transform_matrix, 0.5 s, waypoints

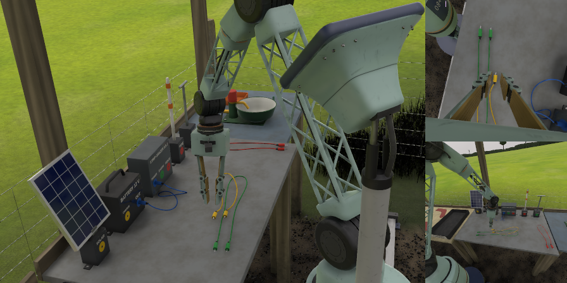R 524 -297 912, -2 18 -98, 99 11 0, 28. Base. Camera -27 1077 1858, 32 -84 -44, -94 -33 -7
matrix: -0.110 0.994 -0.020 0.524 0.977 0.112 0.184 -0.297 0.185 0.001 -0.983 0.912; gripper: 0.028
base: 0.000 0.000 0.000

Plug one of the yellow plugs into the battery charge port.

matrix: -0.110 0.994 -0.020 0.526 0.977 0.112 0.184 -0.318 0.185 0.001 -0.983 0.847
